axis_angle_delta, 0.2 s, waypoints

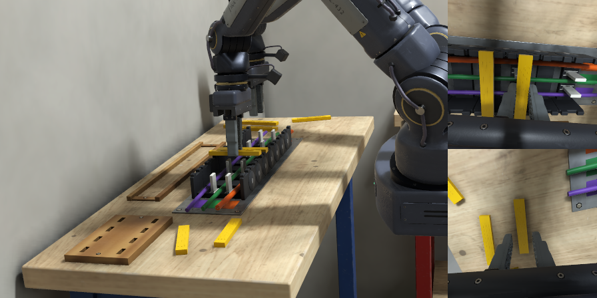R 524 -374 56, 0 0 -100, 14 99 0, 29. L 453 65 68, 0 11 -99, 1 99 11, 17. Base. Camera 42 1360 421, 31 -92 -25, -95 -30 -8

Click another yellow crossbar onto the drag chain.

right position: 0.0 0.0 0.0
left position: -0.1 -0.2 -0.5; gripper: 0.0
base: 0.0 0.0 0.0
